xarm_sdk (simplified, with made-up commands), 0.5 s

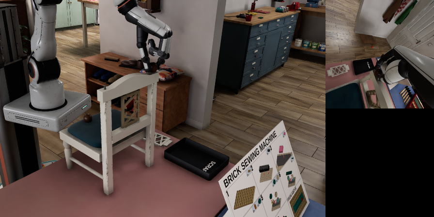R 635 -174 1145, 0 -1 -100, 92 39 0, 0, tips 4 52 177, 36 84 178, 10 63 98, -14 58 88, -31 58 79. Base. Camera 955 -1099 1460, -26 86 -44, 95 31 5
arm.set_servo_cartesian([634.8, -174.2, 1145.3, -179.9, 0.5, 113.0])
arm.set_gripper_position(0)
arm.move_thumb(4.5, 52.3, 176.6)
arm.move_index(36.5, 84.4, 177.8)
arm.move_middle(9.7, 62.9, 98.3)
arm.move_ring(-14.0, 58.1, 88.4)
arm.move_little(-30.9, 57.9, 79.5)
base.move(0.0, 0.0, 0.0)

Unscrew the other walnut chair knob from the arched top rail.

arm.set_servo_cartesian([635.3, -174.3, 1145.3, -179.9, 0.5, 113.0])
arm.set_gripper_position(63)
arm.move_thumb(8.8, 44.4, 176.6)
arm.move_index(32.8, 93.0, 177.9)
arm.move_middle(9.7, 62.9, 98.0)
arm.move_ring(-14.2, 57.8, 87.8)
arm.move_little(-29.9, 58.0, 78.6)
